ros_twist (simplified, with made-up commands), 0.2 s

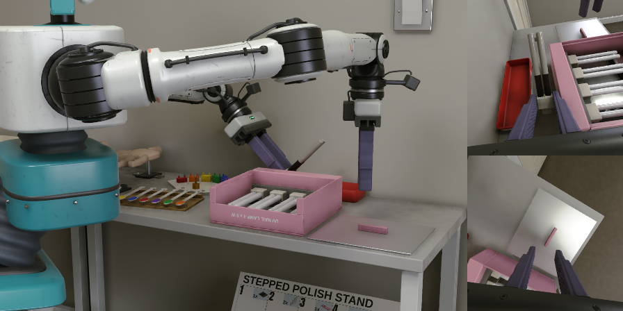R 599 -194 103, 0 0 -100, -59 -81 0, 40. L 601 102 64, 39 -59 -71, -84 -55 0, 32. Base. Camera -234 -1244 416, 45 87 -19, 89 -46 -1

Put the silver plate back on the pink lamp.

right_twist: {linear: {x: 0.018, y: -0.061, z: -0.051}, angular: {x: 0.01, y: 0.01, z: -0.75}}
right_gripper: {position: 0.040}
left_twist: {linear: {x: 0.000, y: 0.000, z: 0.000}, angular: {x: 0.00, y: 0.00, z: 0.00}}
left_gripper: {position: 0.000}
cmd_vel: {linear: {x: 0.000, y: 0.000}, angular: {z: 0.00}}
